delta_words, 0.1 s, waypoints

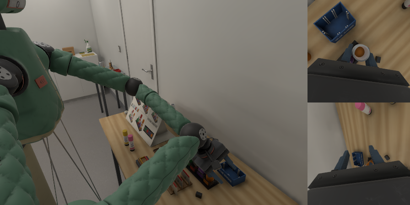R 227 546 500, 59 81 -4, -75 53 -40, 60. L 221 680 638, 43 86 -26, -52 0 -86, 35. Base. Camera 756, -3 44 90, 100 7 0

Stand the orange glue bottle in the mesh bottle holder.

R right 0 tipaway 0 L tipaway 0 open 12 B500500500
